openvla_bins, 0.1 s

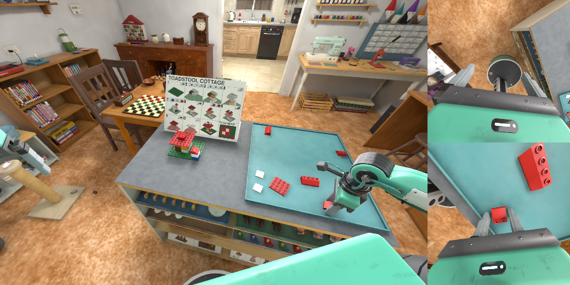R 413 222 549, 0 73 68, 55 -57 61, 43. L -449 87 340, 0 73 68, 81 -39 43, 110. Base. Camera 561, 0 -73 -68

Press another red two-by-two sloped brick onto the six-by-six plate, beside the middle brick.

128 128 128 128 128 128 99 128 128 128 128 128 128 255 128 128 128
